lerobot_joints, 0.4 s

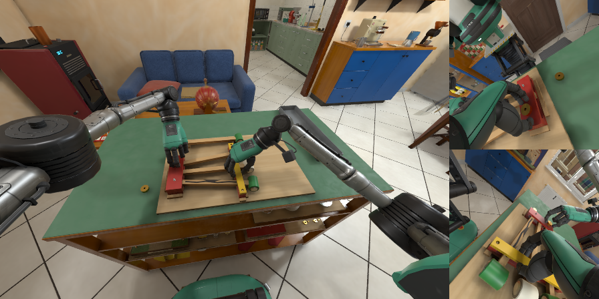R joints 43 42 -37 103 85 -80 -51, 454 -114 53, 0 5 -100, -1 100 5, 18, tips 15 31 123, 23 63 125, 6 64 125, -10 43 56, -22 42 51. L joints 92 6 -100 31 118 -112 -144, 533 109 65, -4 0 -100, 99 15 -4, 36, tips 15 -21 124, 24 -72 125, 6 -72 125, -10 -40 66, -22 -39 60. Torso joints 231. Base. Head -8 37. Camera 147 -12 484, 70 -11 -71, -14 -99 2
{"right_j1.pos": 42.6, "right_j2.pos": 42.1, "right_j3.pos": -36.7, "right_j4.pos": 103.3, "right_j5.pos": 85.5, "right_j6.pos": -80.0, "right_j7.pos": -51.5, "right_grip.pos": 18, "right_thumb_x.pos": 14.6, "right_thumb_y.pos": 30.9, "right_thumb_z.pos": 123.5, "right_index_x.pos": 23.3, "right_index_y.pos": 63.4, "right_index_z.pos": 125.1, "right_middle_x.pos": 6.0, "right_middle_y.pos": 63.6, "right_middle_z.pos": 125.2, "right_ring_x.pos": -9.9, "right_ring_y.pos": 43.1, "right_ring_z.pos": 55.7, "right_little_x.pos": -21.9, "right_little_y.pos": 42.0, "right_little_z.pos": 50.8, "left_j1.pos": 92.1, "left_j2.pos": 5.6, "left_j3.pos": -99.7, "left_j4.pos": 30.9, "left_j5.pos": 117.9, "left_j6.pos": -112.5, "left_j7.pos": -143.8, "left_grip.pos": 37, "left_thumb_x.pos": 14.7, "left_thumb_y.pos": -21.4, "left_thumb_z.pos": 123.9, "left_index_x.pos": 24.2, "left_index_y.pos": -72.0, "left_index_z.pos": 125.2, "left_middle_x.pos": 6.3, "left_middle_y.pos": -72.2, "left_middle_z.pos": 125.5, "left_ring_x.pos": -10.1, "left_ring_y.pos": -39.9, "left_ring_z.pos": 66.0, "left_little_x.pos": -21.6, "left_little_y.pos": -38.6, "left_little_z.pos": 59.8, "t1.pos": 230.8, "forward.pos": 0.0, "left.pos": 0.0, "turn_left.pos": 0.0, "pan.pos": -8.1, "tilt.pos": 37.0}

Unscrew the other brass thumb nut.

{"right_j1.pos": 42.6, "right_j2.pos": 42.1, "right_j3.pos": -36.7, "right_j4.pos": 103.3, "right_j5.pos": 85.5, "right_j6.pos": -80.0, "right_j7.pos": -51.5, "right_grip.pos": 3, "right_thumb_x.pos": 15.5, "right_thumb_y.pos": 41.6, "right_thumb_z.pos": 120.4, "right_index_x.pos": 22.9, "right_index_y.pos": 58.2, "right_index_z.pos": 124.1, "right_middle_x.pos": 5.6, "right_middle_y.pos": 59.1, "right_middle_z.pos": 123.8, "right_ring_x.pos": -10.0, "right_ring_y.pos": 43.4, "right_ring_z.pos": 55.6, "right_little_x.pos": -21.4, "right_little_y.pos": 41.6, "right_little_z.pos": 51.1, "left_j1.pos": 92.0, "left_j2.pos": 5.0, "left_j3.pos": -99.9, "left_j4.pos": 29.7, "left_j5.pos": 117.6, "left_j6.pos": -112.7, "left_j7.pos": -144.3, "left_grip.pos": 37, "left_thumb_x.pos": 14.8, "left_thumb_y.pos": -21.3, "left_thumb_z.pos": 124.0, "left_index_x.pos": 24.2, "left_index_y.pos": -72.1, "left_index_z.pos": 125.1, "left_middle_x.pos": 6.3, "left_middle_y.pos": -72.3, "left_middle_z.pos": 125.5, "left_ring_x.pos": -10.1, "left_ring_y.pos": -39.9, "left_ring_z.pos": 65.9, "left_little_x.pos": -21.2, "left_little_y.pos": -39.1, "left_little_z.pos": 59.5, "t1.pos": 230.7, "forward.pos": 0.0, "left.pos": 0.1, "turn_left.pos": 0.0, "pan.pos": -8.2, "tilt.pos": 37.0}
